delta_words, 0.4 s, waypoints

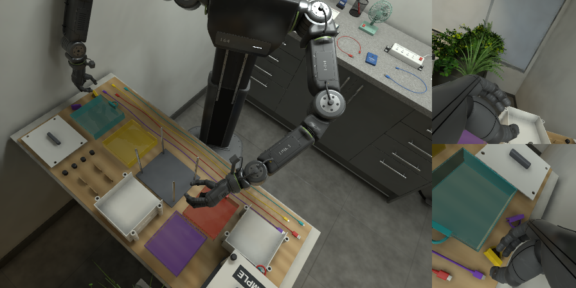R -424 924 800, 39 86 32, -60 50 -62, 22, tips 13 22 105, 20 57 105, 5 57 105, -8 34 55, -18 33 50. L 27 749 277, -86 42 29, 32 0 95, 28, tips 13 -19 104, 20 -59 105, 5 -60 105, -9 -34 55, -18 -33 50. Base. Camera 1010, 12 85 51, 99 -14 0

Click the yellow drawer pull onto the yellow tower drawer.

R left 4 down 51 away 6 tipaway 4 cw 7 tipleft 3 open 1t500500499i500500500m500500500r500500500l501500499 L right 0 tipaway 0 open 1t500500500i500499501m500499500r500500500l501500499 B500500500
